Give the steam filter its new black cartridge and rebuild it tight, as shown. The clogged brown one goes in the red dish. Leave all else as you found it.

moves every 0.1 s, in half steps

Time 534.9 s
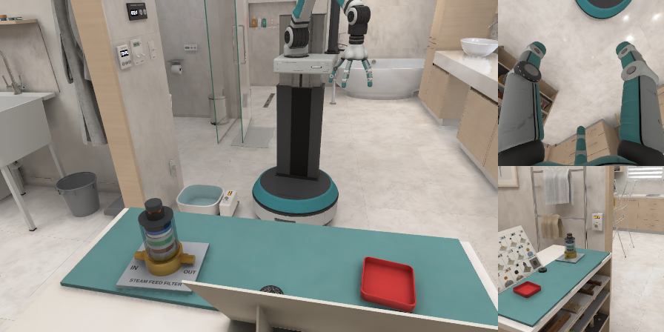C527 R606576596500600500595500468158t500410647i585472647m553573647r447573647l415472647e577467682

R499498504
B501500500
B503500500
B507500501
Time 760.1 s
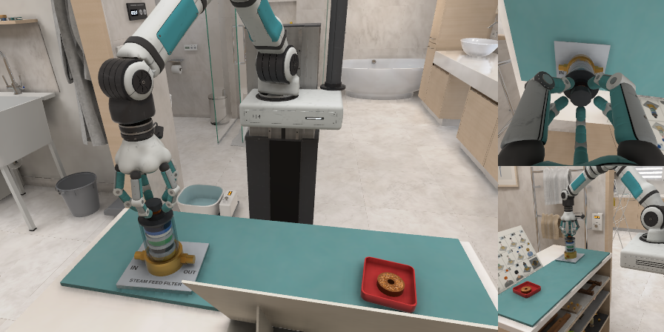C527 R446587385500600500561500421046t500469646i529491646m518525647r482525646l471490646e490477464

R499498502500396500500
R501498503500396500500
R501498503500396500500
R501498503498396499500
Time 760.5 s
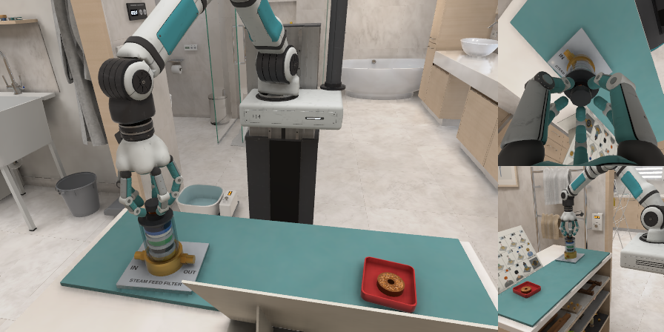C527 R446587385500600500599500490046t500469646i529491646m518525647r482525646l471490646e490477464

R499498502498398499500
R499498502500398500500
R499498502500396500500
R501498503500410500500
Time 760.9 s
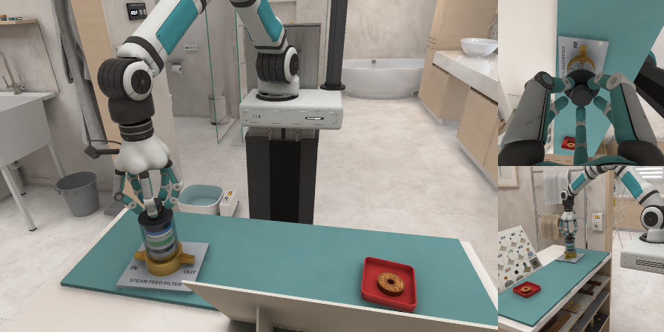C527 R446587385500600500578500563046t500469646i529491646m518525647r482525646l471490646e490477464

R501498504500450500500
hold
R499498502500498500500
hold
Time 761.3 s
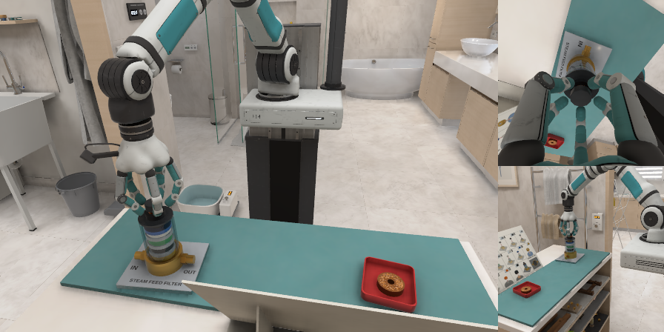C527 R446587385500600500568500573046t500469646i529491646m518525647r482525646l471490646e490477464

hold
Rt500502500i499500500m498497499r501499500l502501500
R501498503500502500500t500505500i495501500m497495499r504496500l505502500
Ri492502501m497495500r505493500l508503500
R499498502500502500500t500504500i496501500m497496500r503496500l505501500
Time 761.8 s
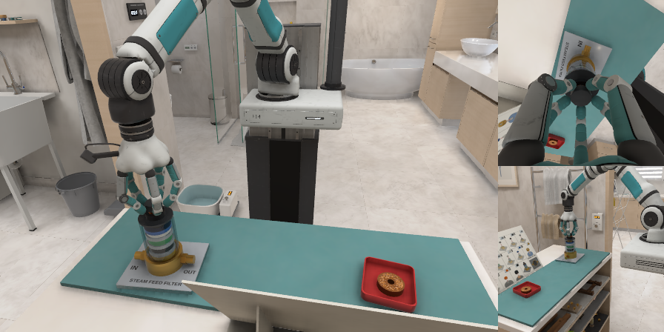C527 R446587385500600501569499572035t500474646i525492647m515521647r485521647l476492647e490477464

R499498502498504499500t500504500i496501500m497497500r503496500l505501500
Rt500504500i499500500m497497500r501499500l501500500
R499498502500502500500t500503498i494502497m497495497r503495497l506502497
R499500502500508500500t500509495i485505492m491488492r509488492l515505492
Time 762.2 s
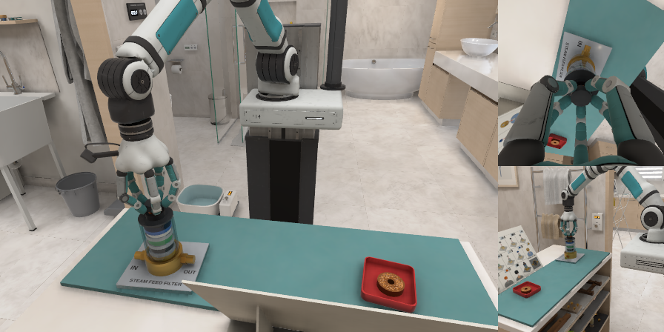C527 R446587385501600500571499570032t500476646i523492646m514519647r486519646l477493647e490477464

R501500503500544500500t500515492i477508487m487481487r514481487l523507487
R501498503499582502500t500515492i477508487m486481487r513481487l523507487
R499496502499598502500l523506487
R499496502500602500500i478509487
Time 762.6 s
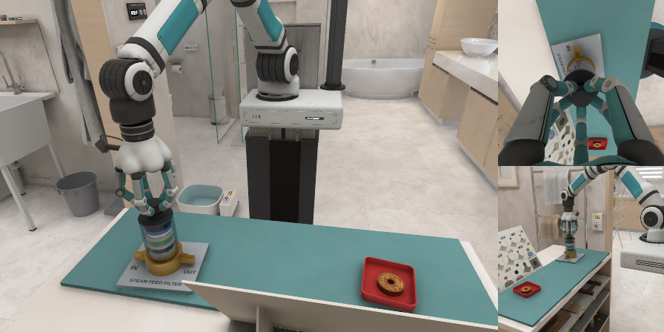C527 R446587385500600500599500517029t500477646i522492646m514518646r487518646l478493646e490477464

R499496502500602500500
R499496502500600500500
R501496503500600500500
R501496503500602500500
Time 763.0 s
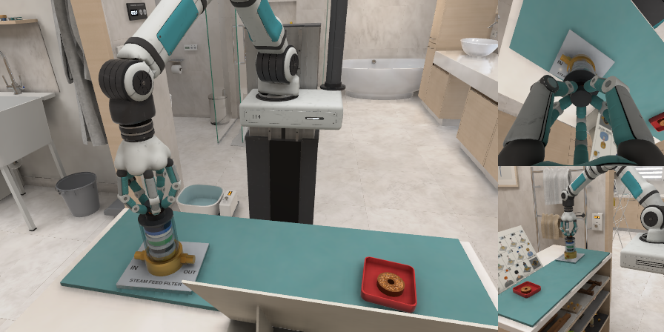C527 R446587385500600500582500443029t500477646i522492646m514518646r487518646l478493646e490477464

R501496503500602500500
R501496503500600500500i479510488r512481488
R501496503500600500500
R501496503500602500500
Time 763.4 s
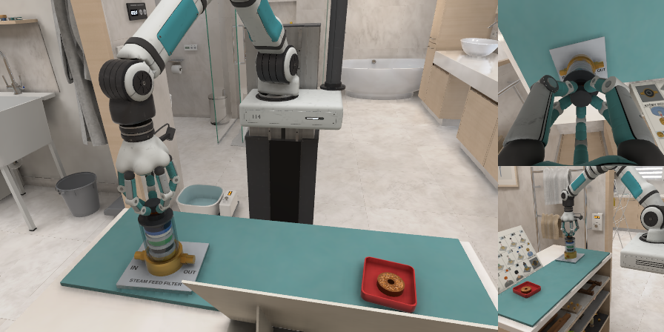C527 R446587385500600500518500402029t500477645i522492646m513518646r487518646l478493646e490477464

R501496503500602500500
R501496503500600500500
R501496503500600500500
R501496503498602499500
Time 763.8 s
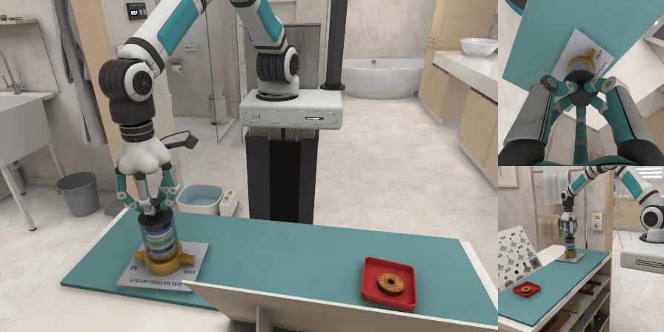C527 R446587385500600500444500417029t500477645i522492646m513518646r487518646l478493646e490477464

R501496503498602499500
R501496503500600500500
R501496503500600500500
R501496503500602500500
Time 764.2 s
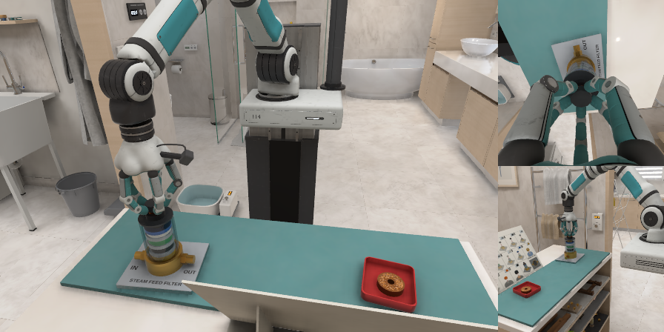C527 R446587385500600500402500481029t500477645i522492646m513518646r487518646l478493646e490477464

R501496503500602500500
R501496503500600500500
R501496503500600500500
R499496502500600500500i479511487r510480488
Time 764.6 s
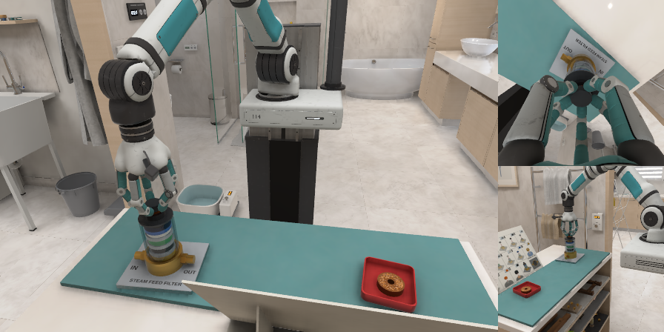C527 R446588385500600501416500555029t500477645i521491646m515517646r489519646l479494646e490477464

R499496502500592500500
R499496502499582502500i480514487m484484488l523504487
R499496502499566502500r508478487l523502487
R499496502500550500500m482486487r506477487l523500487
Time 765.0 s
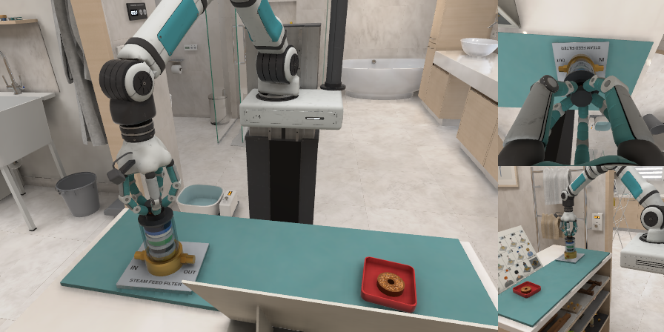C527 R446588385500600500458500591029t500477645i521490646m517516646r491520645l478497646e490477464

R499496502500536500500i480515486m481486487l523498487
R499496502500524500500i480516486m480487487r504476487
R499496502500514500500l524497488
Ri481517487m479488488r503475488l524496488
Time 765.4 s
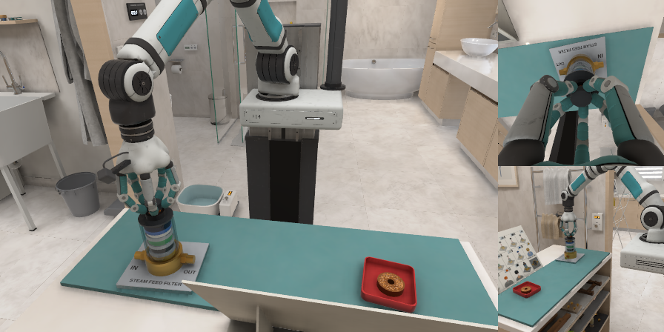C527 R446588385500600500471500596029t500477646i521491646m516515645r491520645l478497646e490477464

hold
Ri482518487m479489488r502474488l525494487
hold
Ri482518487m478490488r502474487l526493486
R501494503
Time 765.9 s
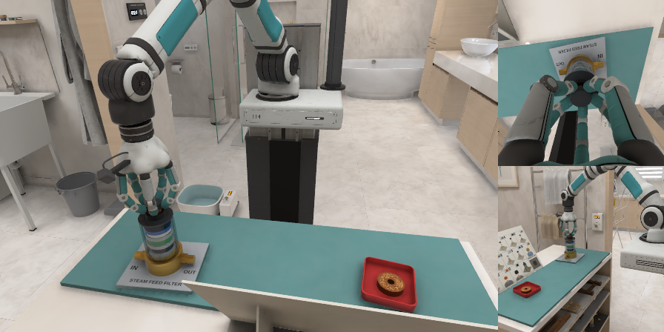C527 R446588385500600501471500596029t500477646i521492646m516516645r489520646l478495646e490477464

Ri482518487m478490488r502474487
hold
hold
Rt500508496i490507494m491493495r504487494l513500494
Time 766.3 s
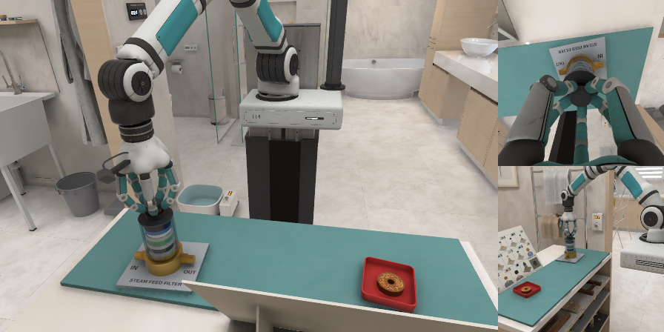C527 R446588385500600501470499596029t500477646i522495646m515516645r488519646l478493646e490477464

R502494501500506500500t500501500i499497500m501500500r501500500l500501500
Rt500499500i500497500r500501500
R501494503497506501500m499501500l500499500
Rt500499499i500500499m499501499r498499499l500499499
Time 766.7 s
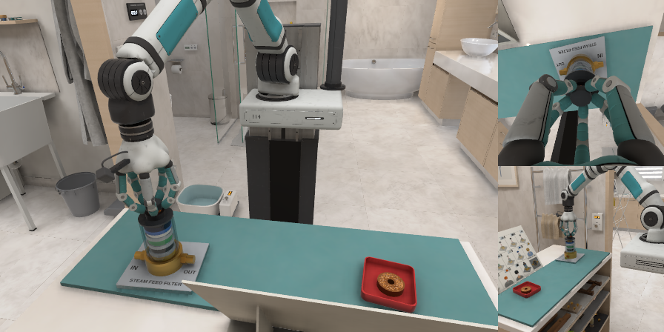C527 R446587385500600500473500596034t500475646i524492647m517517646r489522646l476494647e490477464

R501492503500504500500i500500499m499501499r498500499l500498499
R500474500t500496499i504499499m501505499r496503499l496497499
R502454505t500491501i509497500m504510500r492507501l490495500
R510444520t500488501i512496501m506512501r491509501l488496501
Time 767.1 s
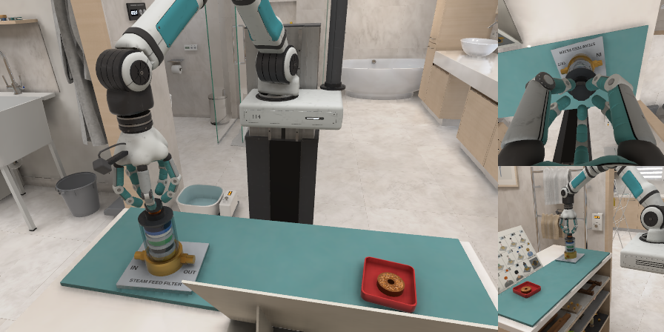C527 R446583385500600500474500597038t500472645i526491646m517520645r486523645l474492646e491475466

R521442537t500488501i512496501m507511501r491509501l488496501
R529444555500498500500t500488500i511497500m506510500r492509500l489497500
R537450568t500489500i511497500m506510500r493509500l489497500
R542456574t500489500i511497500m506510500r493510500l489496500
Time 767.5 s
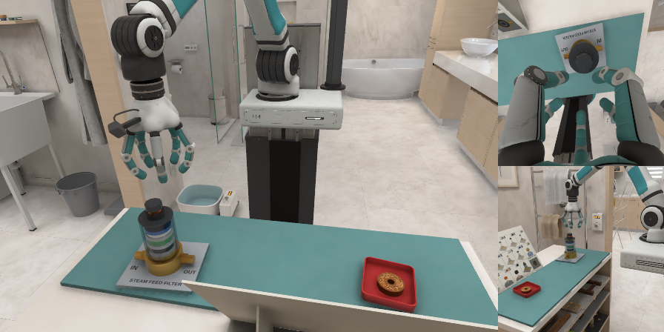C527 R452570397500600500474500596072t500455646i541486646m526535646r474535647l459487647e498465478

R543462575503498499500t500489500i511496500m507510500r493510500l489496500
R542466574t500493500r495507500
R538470571
R530478558500498500500
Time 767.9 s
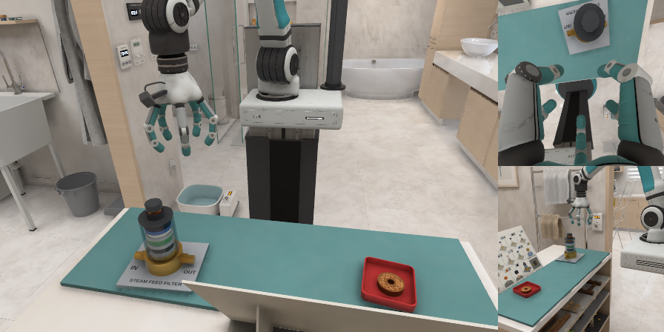C527 R461562413500600500473500596094t500445646i551483646m532544646r468544647l448483647e507457494

R521486542
R512492521i501500500
hold
hold
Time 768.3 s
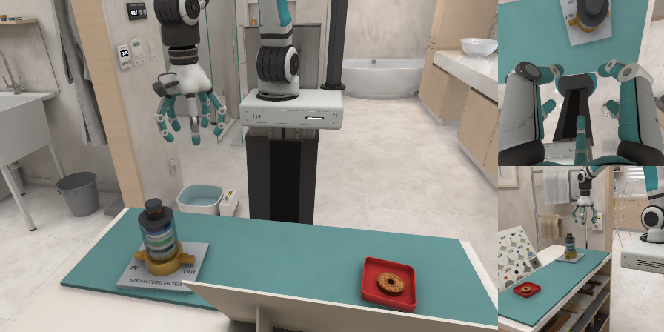C527 R464560418500600500472500596095t500445646i552483646m532545646r468545647l448483647e510456499

hold
hold
hold
R499500504
hold
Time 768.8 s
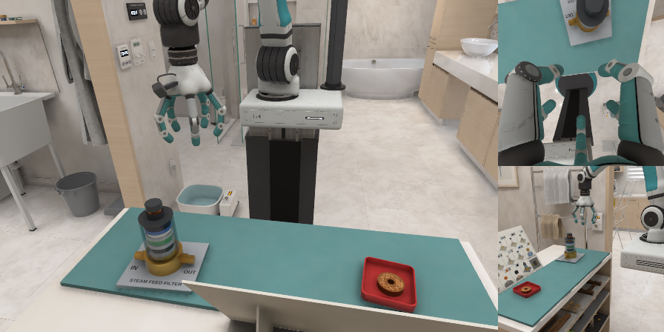C527 R464561418500600500472500596095t500445646i552483646m532545646r468545647l448483647e510456499

hold
hold
hold
hold
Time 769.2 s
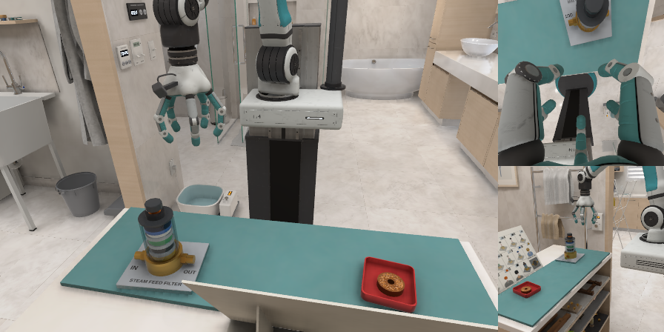C527 R464561418500600500472500596095t500445646i552483646m532545646r468545647l448483647e510456499

hold
hold
hold
hold
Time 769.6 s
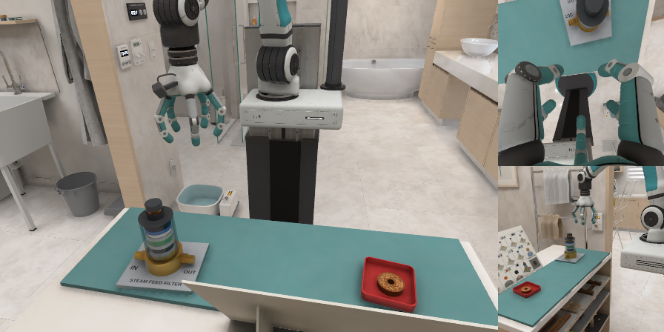C527 R464561418500600500472500596095t500445646i552483646m532545646r468545647l448483647e510456499

done
